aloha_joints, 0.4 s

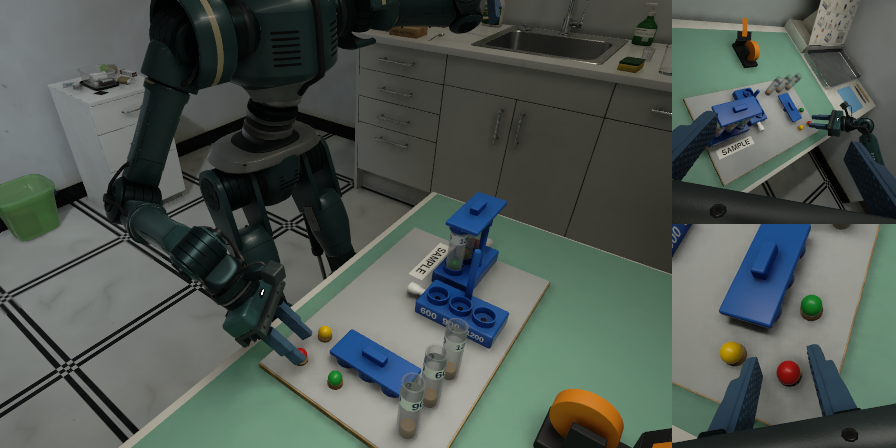R joints -3 31 12 102 -122 73 -41, 460 -348 49, 52 37 -77, 59 -81 1, 40. L joints 63 69 -20 135 -79 70 41, 371 164 459, 54 -67 -51, -57 -74 36, 110. Torso joints 440. Base. Camera 840 -650 597, -58 59 -56, 71 70 -1
[1.094, 1.211, -0.348, 2.364, -1.375, 1.221, 0.709, 1.00, -0.046, 0.548, 0.215, 1.782, -2.135, 1.270, -0.711, 0.36, 0.440, 0.000, 0.000, 0.000]

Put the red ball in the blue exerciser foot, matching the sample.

[1.094, 1.211, -0.348, 2.364, -1.375, 1.221, 0.709, 1.00, -0.054, 0.537, 0.204, 1.750, -2.139, 1.237, -0.740, 0.36, 0.440, 0.000, 0.000, 0.000]
